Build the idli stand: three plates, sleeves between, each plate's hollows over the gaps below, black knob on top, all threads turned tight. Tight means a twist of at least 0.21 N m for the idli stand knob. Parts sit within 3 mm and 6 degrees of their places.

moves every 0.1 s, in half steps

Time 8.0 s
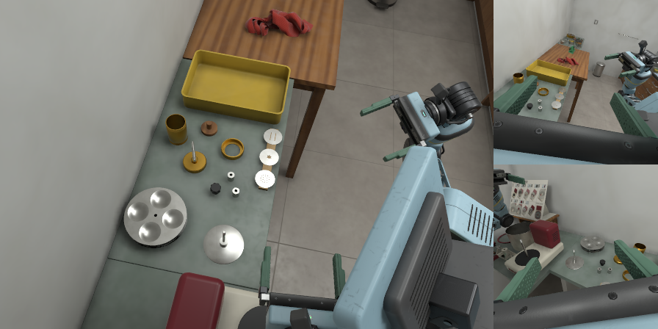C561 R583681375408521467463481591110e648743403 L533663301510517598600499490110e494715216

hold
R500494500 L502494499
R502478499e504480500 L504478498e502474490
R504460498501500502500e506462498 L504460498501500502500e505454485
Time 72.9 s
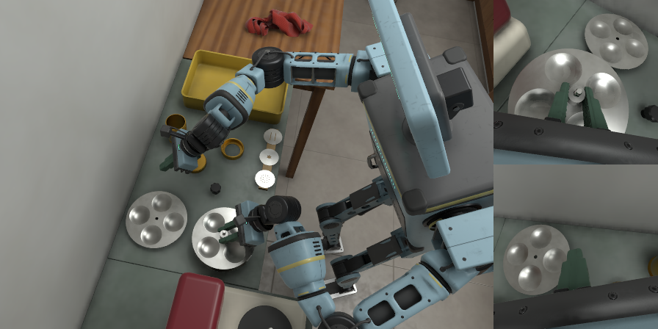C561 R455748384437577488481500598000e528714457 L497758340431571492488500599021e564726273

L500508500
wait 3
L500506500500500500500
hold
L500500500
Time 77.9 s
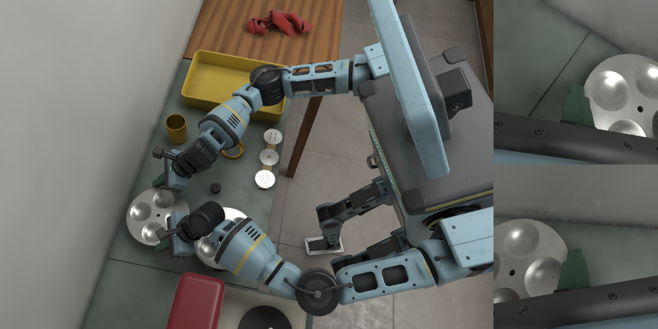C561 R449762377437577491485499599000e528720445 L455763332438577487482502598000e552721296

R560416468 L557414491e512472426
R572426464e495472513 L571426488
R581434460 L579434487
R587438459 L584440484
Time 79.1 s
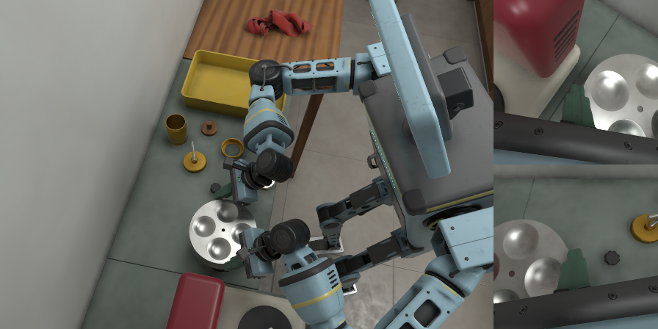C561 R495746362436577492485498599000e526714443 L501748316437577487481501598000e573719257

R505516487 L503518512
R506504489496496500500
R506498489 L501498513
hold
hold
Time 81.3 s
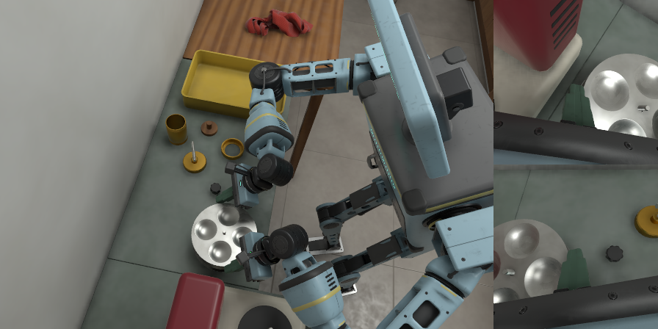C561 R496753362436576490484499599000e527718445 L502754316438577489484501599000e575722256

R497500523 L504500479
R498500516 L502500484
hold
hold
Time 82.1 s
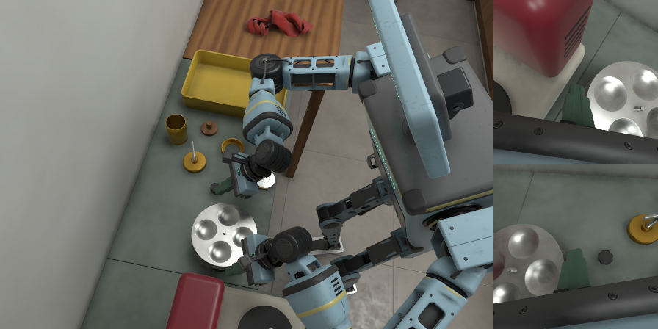C561 R496745366440579486476499597000e527714450 L502747313437577489484501599000e577719254

R499478513508452477500 L504434498
R498488516509444475500 L502432499
R498490516510444476500 L502432499
R499502518512444478500 L503432497
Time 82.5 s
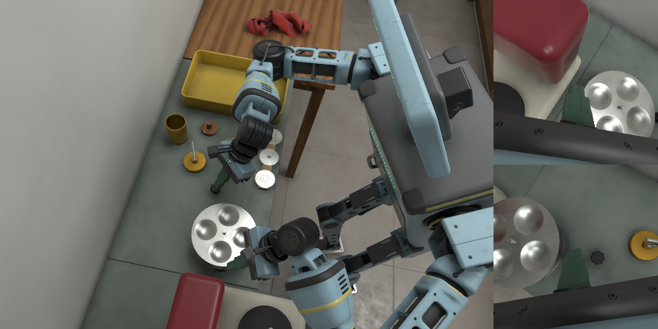C561 R495743370463589473439499579000e528709459 L503732313437577489484501599000e574712254

R500514520518444480540 L503432497
R498522522521444483540 L505434496503500501500e493462499
R497524525522444484540 L510436494
R497524525522444486500 L523448482500500500500
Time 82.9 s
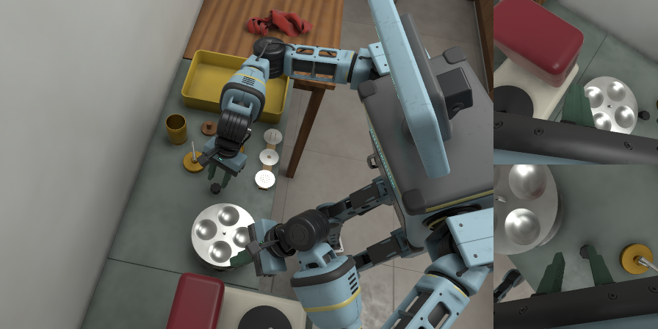C561 R495747375486596476412499547042e528707460 L505718311437577490484499599000e573705253

R496524526523444488500 L536468472
R496524526525444492500 L543498467
R494522526524444494500 L545524466
R492522527524442496500 L543538467
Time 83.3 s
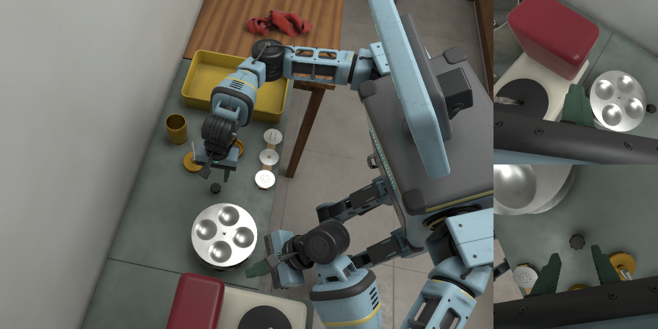C561 R494753380499600491400499506046e527706456 L514719304437577490484500599000e580704247

R492520527525446498500 L538540471
R494512518517468499500 L523528482
L508510494500500500500
hold
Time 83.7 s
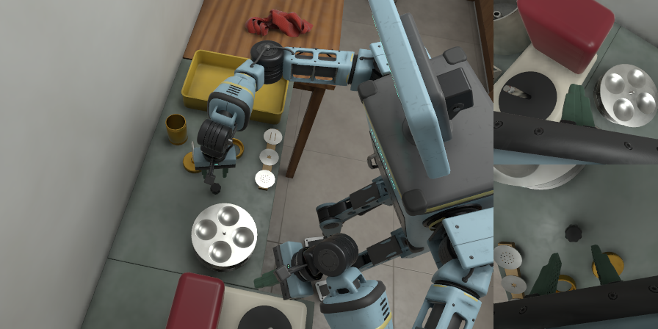C561 R493755383500600500401500486046e526705453 L518723301437577490484500599000e588707242

hold
R502526490500516500500
R504552483498532501500
R504562483498534501500
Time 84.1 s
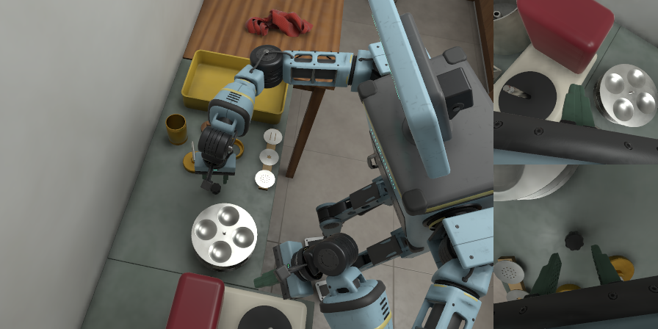C561 R493762381500600500400500501046e526708452 L518723301437577490484500599000e588707242

R501554487500528500500
R501544491500516500500 L500500500
R501536497
R500520500
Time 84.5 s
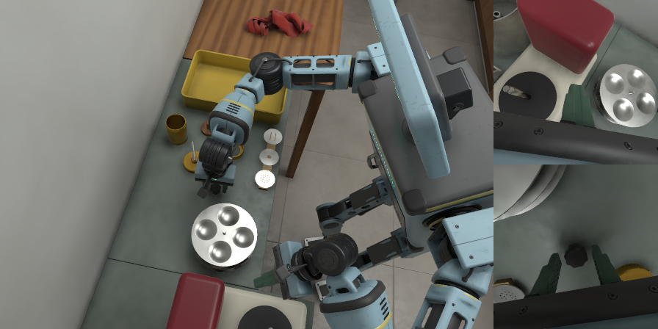C561 R494771379501600500401501511046e527713450 L518723301437577490484500599000e588707242

hold
hold
R500500500500500500474
hold
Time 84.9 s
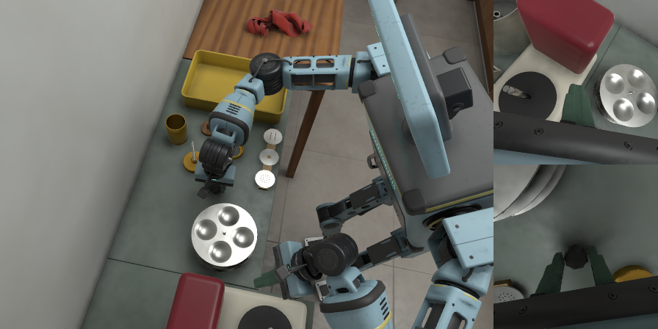C561 R493771379500600500401500511032e527713450 L518723301437577490484500599000e588707242

hold
hold
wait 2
R500460496500496500500e494470500
R502418488500490500500e491454495
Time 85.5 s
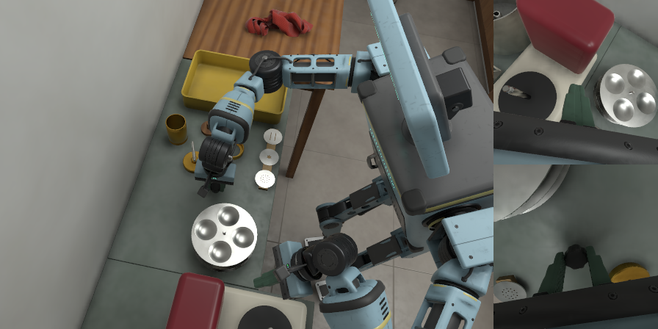C561 R493766379500600500400500509031e526711450 L518723301437577490484500599000e588707242

R503398477500480500500e490448482
R505402465500470500500
R505406455500460500500
R504412446502452499500
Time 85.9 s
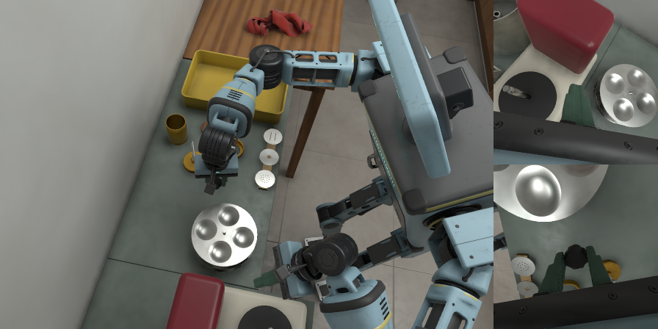C561 R494745371500600500401500483031e524700444 L518723301437577490484500599000e588707242

R504436442502446499500
R504460438500442500500
R505484435500440500500
R505496435500440500500
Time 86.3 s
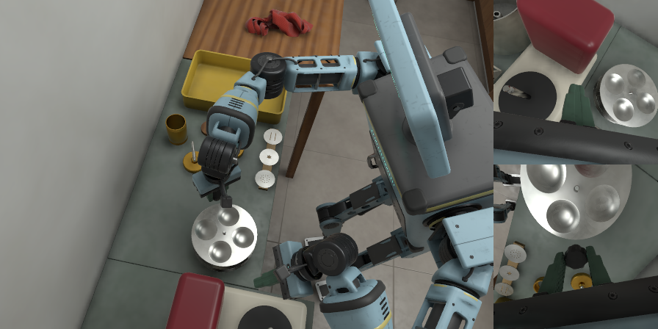C561 R496738357500600500418500443031e524694430 L518723301437577490484500599000e588707242

R504508436500440500500
R504512436501440502500
R504518436501440502500
R504518442500442500500
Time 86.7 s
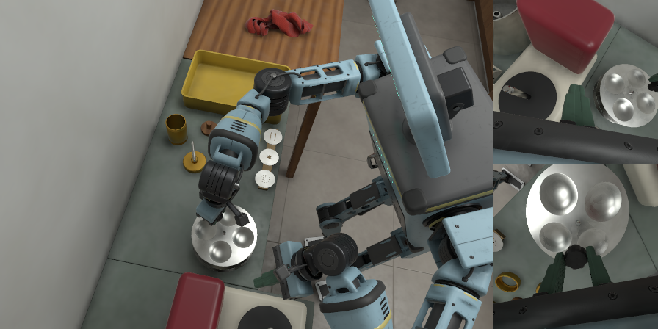C561 R496740345500600500447500416031e527693416 L518723301437577490484500599000e588707242

R503512464500464500500
R502504488
R500500500
hold
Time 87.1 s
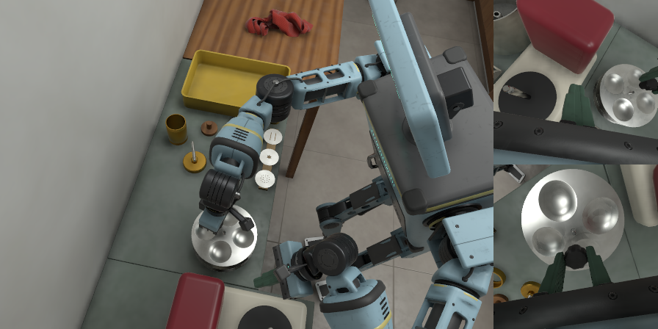C561 R497742340499600500461499408031e528694411 L518723301437577490484500599000e588707242

R502500499
R511508495
R522514491
R522514491
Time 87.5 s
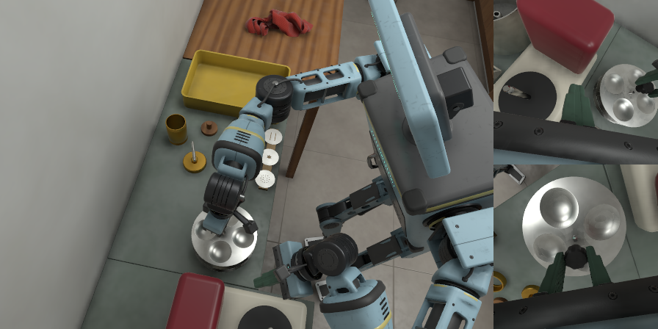C561 R500743339499600500460499408031e528695411 L518723301437577490484500599000e588707242

R517512493
R509510496
R504508498
R500508500
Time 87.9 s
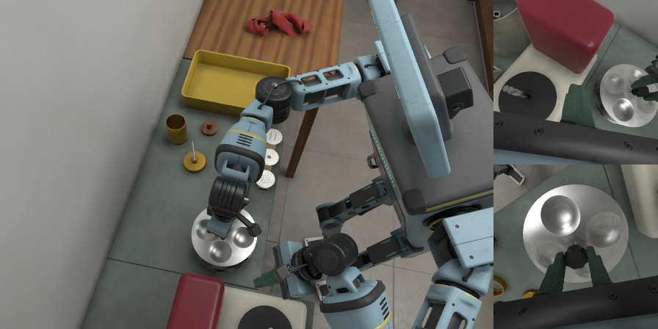C561 R502745338499600500460499408031e528696411 L518723301437577490484500599000e588707242

R500510500
R498514501
R498518501
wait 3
R498516501
hold
hold
R500514500
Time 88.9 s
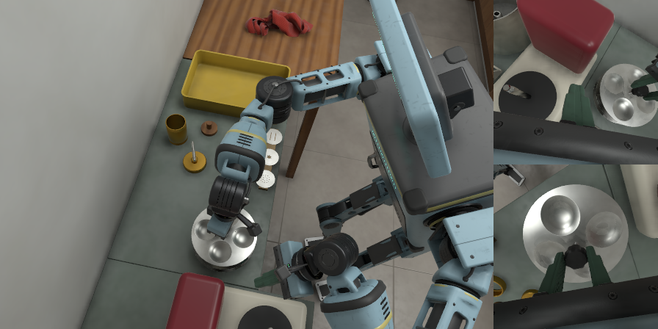C561 R502745338499600499460499408031e528696411 L518723301437577490484500599000e588707242

R498512501
R498510501
R498508501
R500506500
hold
R499504498
R497506499
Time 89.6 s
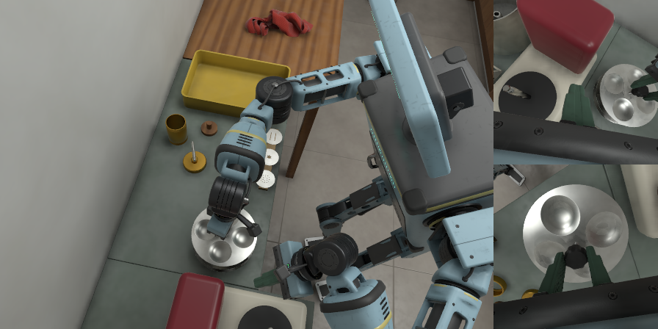C561 R502745338500600500460500408031e528696411 L518723301437577490484500599000e588707242

hold
R496504502
R496506502
R497506503
R500506504
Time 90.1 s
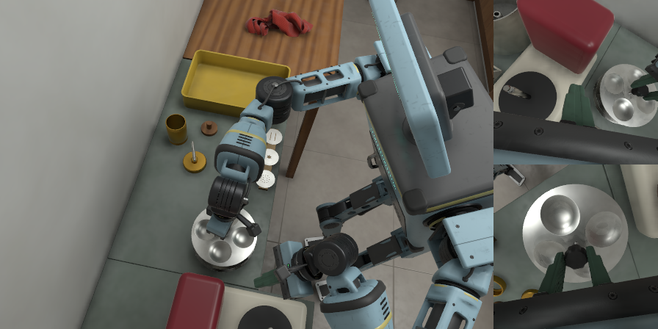C561 R502745338500600499461499408031e528696411 L518723301437577490484500599000e588707242

R500506506
hold
R503506503
hold
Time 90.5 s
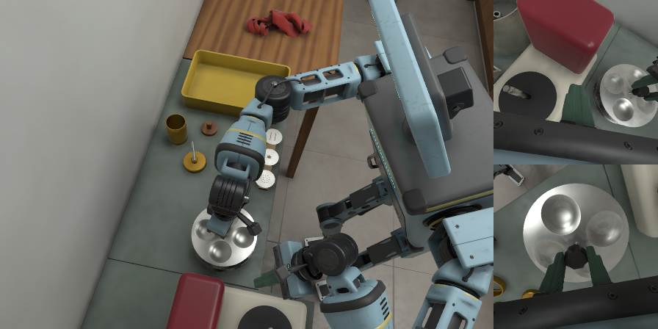C561 R502745339499600499460499408031e528696412 L518723301437577490484500599000e588707242

R504506498
R506506498
R505506496
R501506493
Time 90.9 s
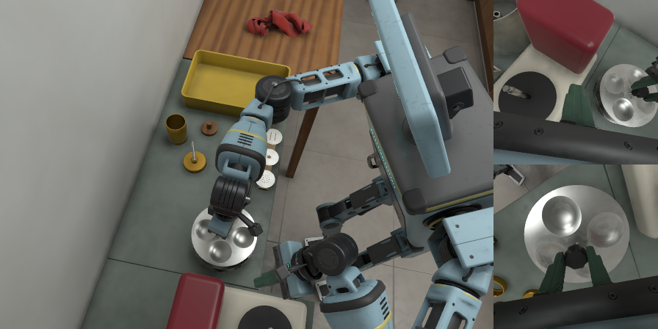C561 R502745338499600500460499408031e528696412 L518723301437577490484500599000e588707242

R500506494
R496506495
R500502500
R503500501
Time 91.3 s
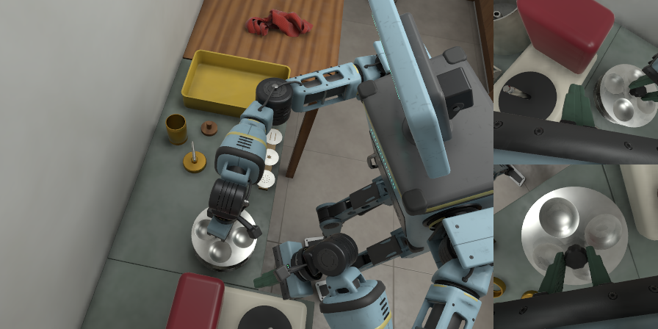C561 R502746337500600500460500408031e528696411 L518723301437577490484500599000e588707242

R501502502
R500506500
R500506500
R500506500
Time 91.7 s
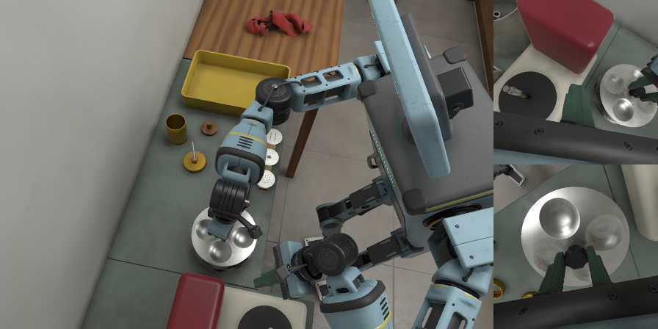C561 R502747337500600500460499408031e528697411 L518723301437577490484500599000e588707242

R500506500501500502500
R501506502
R500506500
R500508500
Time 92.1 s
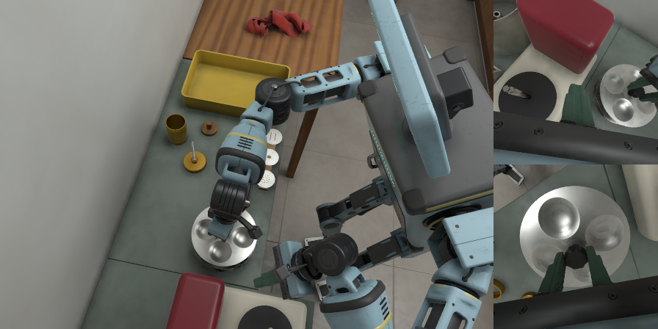C561 R502748338499600500460499408031e528697411 L518723301437577490484500599000e588707242

hold
R500508500500500500500
hold
hold
R500506500
hold
R500500500
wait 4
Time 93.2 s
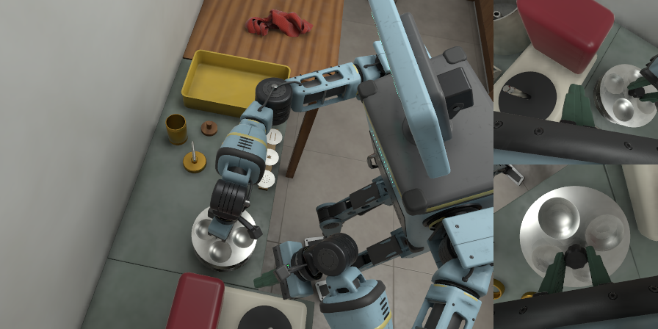C561 R502748338499600499460499408031e528697411 L518723301437577490484500599000e588707242

R500502500500548500500
R500504500498594501500
R500506500499612503500
R500506500497614503500
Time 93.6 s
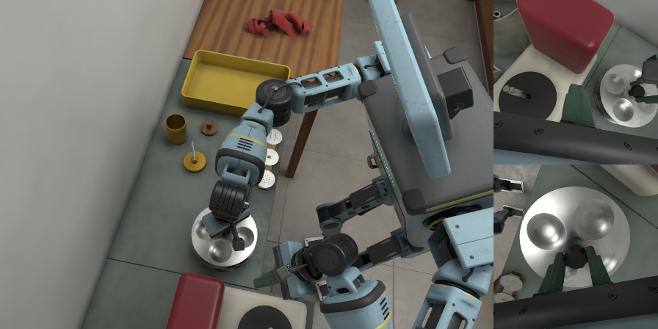C561 R502748337500600501412500452031e529697410 L518723301437577490484500599000e588707242

R501508502497612503500
R501508502498608505500
R500508500500582504500
R500508500499554503500
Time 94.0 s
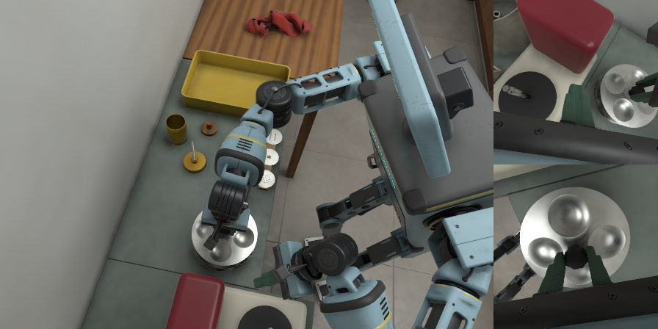C561 R502748338501600501402500519031e529698410 L518723301437577490484500599000e588707242

R502508499499540503500
R502508499500538504500
R502508499500538504500
R503508501499542503500
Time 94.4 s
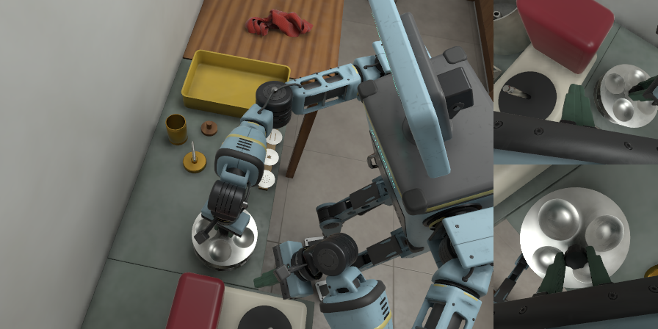C561 R502748338501600501412500547031e529698410 L518723301437577490484500599000e588707242

R503508501499568503500
R504508498502596504500
R504508498502610504500
R504510498500612504500
